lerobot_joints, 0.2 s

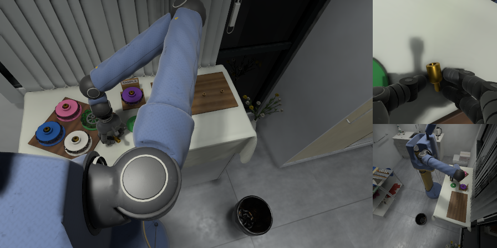R joints 95 21 -124 128 -61 -15 74, 490 -57 921, -1 -1 -100, -46 89 0, 24, tips 0 -24 176, 15 22 177, -15 23 177. Torso joints 859. Base. Camera -48 -267 1908, 50 -14 -86, -16 -99 7
{"j1.pos": 94.6, "j2.pos": 20.9, "j3.pos": -124.1, "j4.pos": 128.1, "j5.pos": -61.5, "j6.pos": -15.5, "j7.pos": 74.2, "grip.pos": 16, "thumb_x.pos": 0.0, "thumb_y.pos": -23.8, "thumb_z.pos": 176.0, "index_x.pos": 15.2, "index_y.pos": 22.1, "index_z.pos": 177.4, "middle_x.pos": -15.2, "middle_y.pos": 22.6, "middle_z.pos": 177.5, "t1.pos": 858.6, "forward.pos": 0.0, "left.pos": 0.0, "turn_left.pos": 0.0}

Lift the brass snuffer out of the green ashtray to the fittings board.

{"j1.pos": 94.6, "j2.pos": 20.8, "j3.pos": -124.1, "j4.pos": 128.1, "j5.pos": -61.5, "j6.pos": -15.5, "j7.pos": 74.4, "grip.pos": 22, "thumb_x.pos": 0.0, "thumb_y.pos": -29.8, "thumb_z.pos": 177.0, "index_x.pos": 15.2, "index_y.pos": 28.1, "index_z.pos": 178.4, "middle_x.pos": -15.2, "middle_y.pos": 25.5, "middle_z.pos": 178.3, "t1.pos": 858.6, "forward.pos": -0.1, "left.pos": 0.0, "turn_left.pos": 0.0}
